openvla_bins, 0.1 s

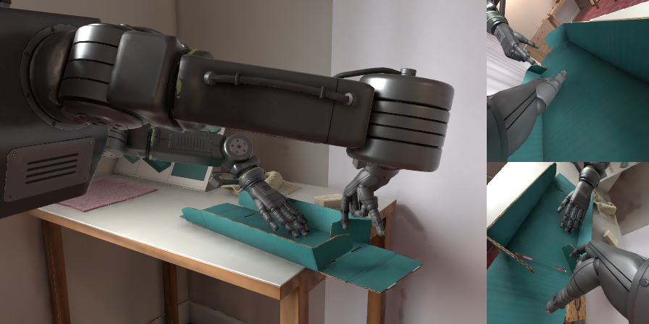R 221 122 812, 10 99 1, -42 3 91, 60, tips 13 -11 103, 13 88 103, 5 37 62, -8 34 55, -18 33 50. L 62 161 974, 11 97 23, -71 -9 70, 25, tips 46 -87 62, 22 -120 82, 4 -129 86, -15 -121 82, -33 -103 72. Base. Camera 1082, -1 -98 -20

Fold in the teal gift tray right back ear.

128 128 128 128 128 128 191 128 128 128 128 126 128 128 128 128 128 128 128 128 128 128 128 128 128 128 128 128 32 128 128 128 128 128 128 128 128 128 128 128 128 128 128 128 128 128 128
